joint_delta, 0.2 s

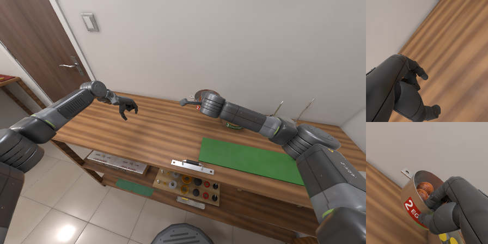R joints 76 37 -71 105 19 -86 74, 612 -170 168, 40 -10 -91, 88 -22 41, 0, tips 16 38 124, 21 51 125, 4 48 122, -13 49 122, -27 58 109. L joints 85 34 -77 55 95 -58 -25, 671 227 98, 0 0 -100, -76 65 0, 35, tips 15 -12 124, 15 -81 125, 6 -43 74, -10 -40 66, -21 -39 60. Torso joints 265. Base. Head -6 39. Camera 111 -9 540, 73 -8 -68, -10 -99 1

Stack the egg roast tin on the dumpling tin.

R530566530537564518448500t502539478i498477488m500496498r501492496l500499500 L502501500502499499502501t500500500i500500500m500500499r500500500l500500500 T498 B500500500 E500500
